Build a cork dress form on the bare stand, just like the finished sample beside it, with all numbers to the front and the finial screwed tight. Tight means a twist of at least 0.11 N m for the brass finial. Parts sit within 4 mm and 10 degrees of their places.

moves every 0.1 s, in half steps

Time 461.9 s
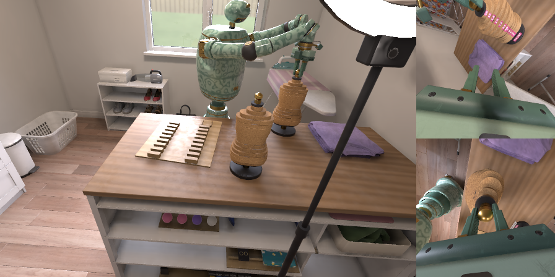C532 R622576537500600500536500407029e554547539 L648556587509573432475567570029e651530695

R500500500500606500500
R500500500500608500500
R500500500500608500500
R500500500500606500500
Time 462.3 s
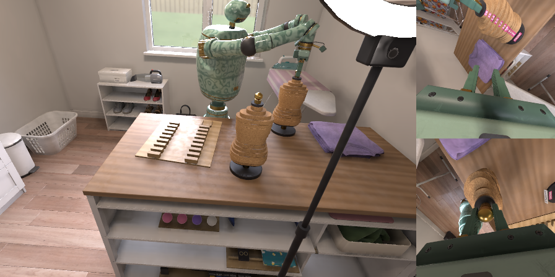C532 R622576537500600499459500409029e552541539 L648556587509573432475567570029e651530695

R500500500500606500500
R501500503500608500500
R501500503500606500500
R501500503501606498500
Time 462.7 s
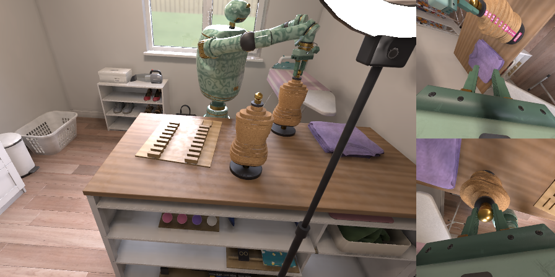C532 R622576537500600499406499465029e551536539 L648556587509573432475567570029e651530695

R501500503501606498500e497468507
R501500503500608500500
R501500503500608500500
R502500501500606500500
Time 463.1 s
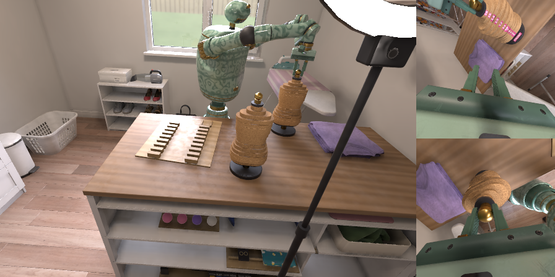C532 R622576537500600499409500542029e550530541 L648556587509573432475567570029e651530695

R502500501500606500500e496492505
R502500501500608500500e500502500
R502500501500606500500e498504499
R502500501500604500500e498504499
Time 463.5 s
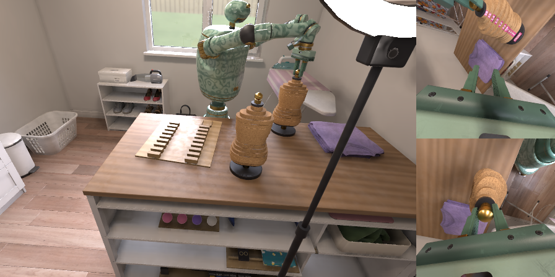C532 R622576537500600500466500594029e550529542 L648556587509573432475567570029e651530695

R502500501500606500500
R502500501498606499500e497498501
R500500500498608499500e498508495
R500500500500606500500
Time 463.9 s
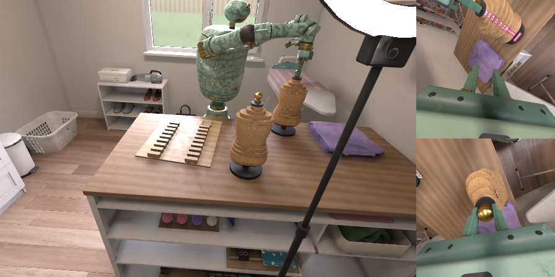C532 R622576537500600500543500590029e550529542 L648556587509573432475567570029e651530695

R500500500500606500500e497498501
R500500500498606499500e499504497
R500500500500606500500e497506497
R500500500500606500500
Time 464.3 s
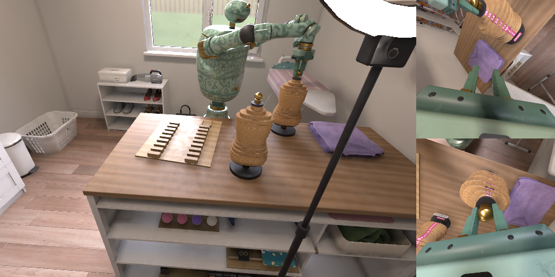C532 R622576537500600500594500533029e550529542 L648556587509573432475567570029e651530695

R500500500500606500500
R500500500500606500500
R500500500500608500500
R500500500500584500500
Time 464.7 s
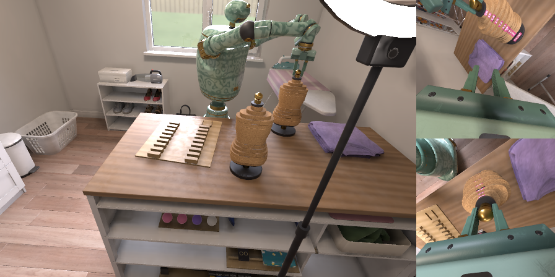C532 R622576537500600500590500457029e550525544 L648556587509573432475567570029e651530695

R500500500497540501500
R500500500499510502500
hold
R500500500500500500500
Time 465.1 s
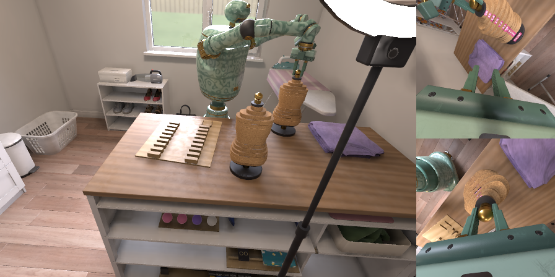C532 R622576537500600500581500441029e550524545 L648556587509573432475567570029e651530695

R500500500500500500511
hold
hold
hold
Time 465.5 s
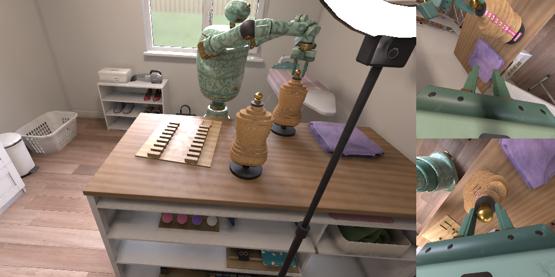C532 R622576537500600500581500441040e550524545 L648556587509573432475567570029e651530695

R497498501500476500500
R497498501500434500500
R500500500500404500500
R500500500500394500500
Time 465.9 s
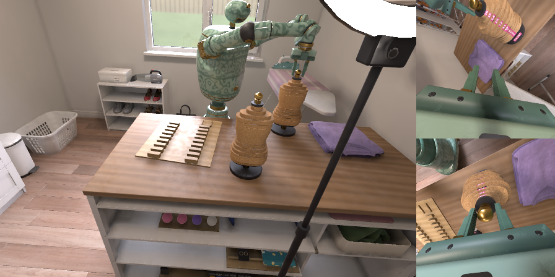C532 R622576537500600499599500488040e550526543 L648556587509573432475567570029e651530695

R500498500500394500500
R500498500500392500500
R500498500500394500500
R499500502500394500500
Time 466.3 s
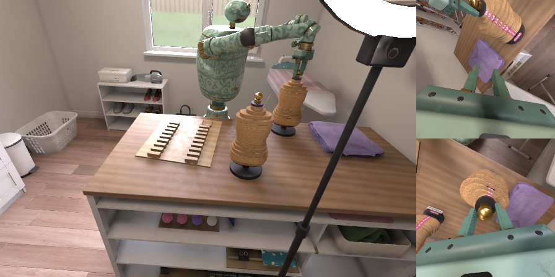C532 R622576537500600500578500562040e551532541 L648556587509573432475567570029e651530695

R499500502500394500500
R499500502500394500500
R500498500500394500500
R500498500500394500500
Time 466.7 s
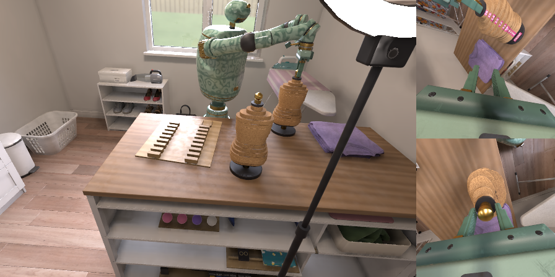C532 R622576537500600500511500599040e552537539 L648556587509573432475567570029e651530695

R499500502498394499500
R499500502498392499500
R499498502499394502500
R499498502499394502500
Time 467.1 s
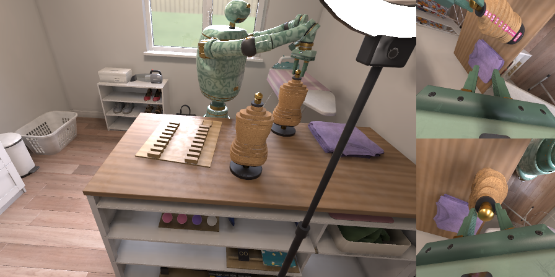C532 R622576537500600500437500578040e553542539 L648556587509573432475567570029e651530695

R499500502500394500500
R498500499498394499500e501512498
R498500499498394499500
R497498501500394500500e498502499
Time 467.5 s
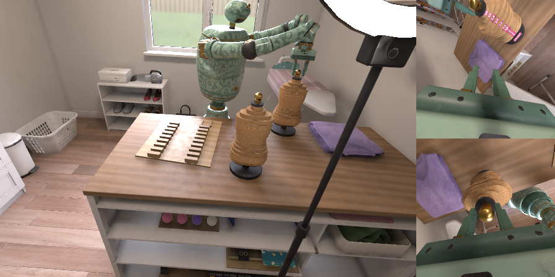C532 R622576537500600500401500511040e554546539 L648556587509573432475567570029e651530695

R499500502499392502500e496494500
R499498502498392499500e501494498
R499498502500394500500e500498500
R498498499500394500500e498500499
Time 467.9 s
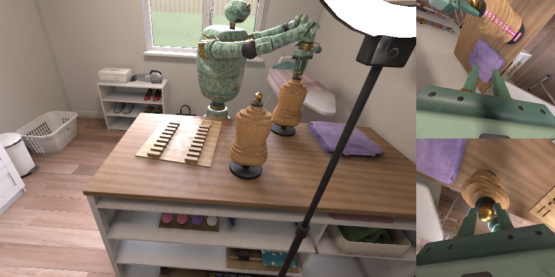C532 R622576537500600500423500436040e554545539 L648556587509573432475567570029e651530695

R498498499500394500500e498500499
R498500499500394500500e498504499
R498500499500394500500e498504499
R500498500498394499500e498500499
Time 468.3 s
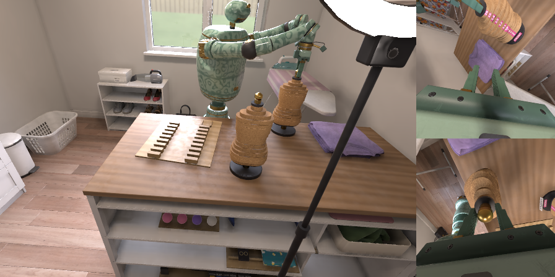C532 R622576537500600500491500400040e554546539 L648556587509573432475567570029e651530695

R499498502498394499500e503498499
R499498502500392500500
R498498499500418500500
R498500499500458500500
